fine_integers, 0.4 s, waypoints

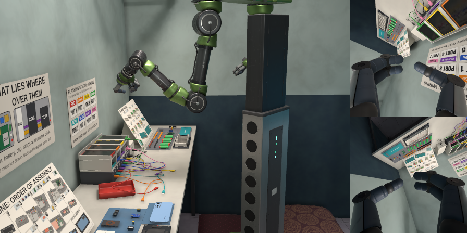R 420 -453 454, 57 46 -68, -40 88 26, 19, tips 0 -19 130, 12 17 131, -12 18 130. L 426 448 454, 56 -47 -68, 41 87 -26, 20, tips 0 19 129, 12 -18 130, -12 -18 131. Base. Camera -1059 1514 735, 71 -67 -23, -69 -72 -3
42043,-45339,45397,-3721,23492,5194,1937,0,-1876,12976,1151,1750,13071,-1151,1793,13050,42573,44842,45429,3907,23471,-5239,2021,0,1922,12944,1152,-1791,13026,-1151,-1826,13051,0,0,0

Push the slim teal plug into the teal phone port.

42026,-45402,45374,-3724,23531,5205,1922,0,-1895,12985,1151,1764,13072,-1152,1786,12974,42562,44790,45523,3872,23466,-5268,2006,0,1964,13002,1151,-1744,13024,-1152,-1829,13043,-496,290,833
